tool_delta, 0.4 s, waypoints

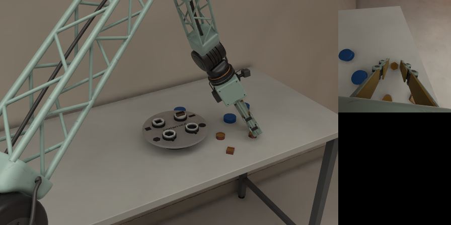R 276 741 1129, 50 87 5, 10 0 -99, 43. Base. Camera 787, -2 51 86, 100 4 0

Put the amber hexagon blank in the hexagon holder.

R496500509500500500500
